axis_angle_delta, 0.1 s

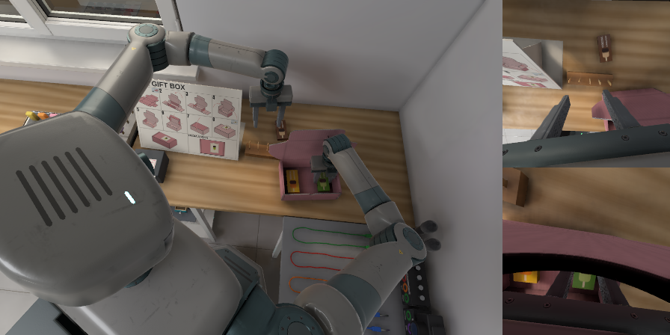R 628 -145 22, 2 -5 -100, 59 -81 5, 45. L 607 116 223, -2 1 -100, 62 -79 -2, 70. Base. Camera 107 -161 1056, 35 24 -90, 57 -82 0

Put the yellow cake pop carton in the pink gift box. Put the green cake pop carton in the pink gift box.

right position: 0.0 0.0 -0.3; rotation: -0.15 0.99 0.01 0.1; gripper: 5.2
left position: 5.9 0.4 -3.4; rotation: -0.17 -0.77 0.61 0.8
